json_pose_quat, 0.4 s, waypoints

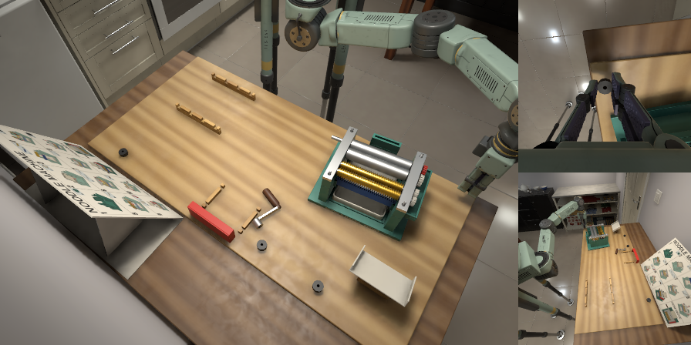R 706 430 70, 0 0 -100, 81 -59 0, 23. Base. Camera 1196 -11 795, -54 -9 -83, -12 99 -3
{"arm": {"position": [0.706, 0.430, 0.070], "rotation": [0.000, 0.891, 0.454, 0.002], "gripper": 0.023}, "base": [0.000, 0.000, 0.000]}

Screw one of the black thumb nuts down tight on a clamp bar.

{"arm": {"position": [0.695, 0.361, 0.152], "rotation": [-0.001, 0.698, 0.716, 0.001], "gripper": 0.000}}
